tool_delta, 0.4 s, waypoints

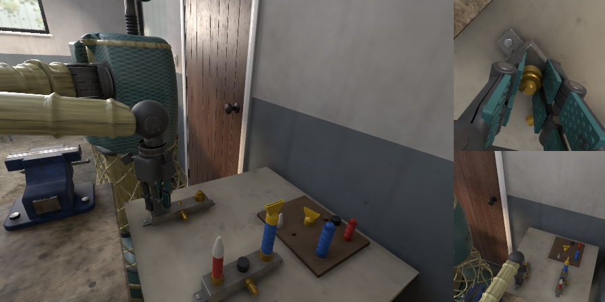R -165 378 471, 0 100 -1, 44 1 90, 20. Base. Camera 434, 2 41 91, 100 -5 0

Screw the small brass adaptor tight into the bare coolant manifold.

R500500503500500594480 B500500500
